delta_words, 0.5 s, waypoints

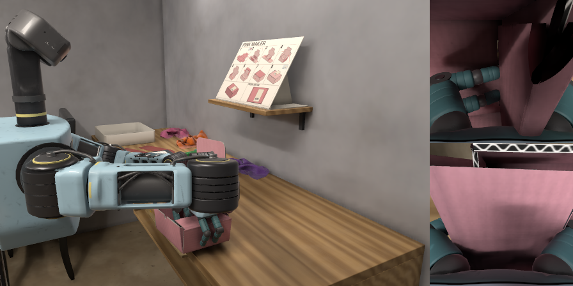R -36 490 873, 0 100 1, -49 -1 87, 53, tips 19 -35 117, 19 34 117, -19 35 118, -19 -35 118. L -127 536 1039, -1 100 3, -47 -3 88, 4, tips 19 12 108, 19 -8 105, -19 -8 105, -19 13 108. Base. Camera 528, 0 24 97, 100 0 0

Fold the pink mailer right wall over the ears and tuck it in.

R right 1 tipaway 0 open 5t500495506i500504507m500502505r500496506 L down 8 tipnear 2 tipright 1 close 4t500495497i500502500m500502500r500494496 B500500500
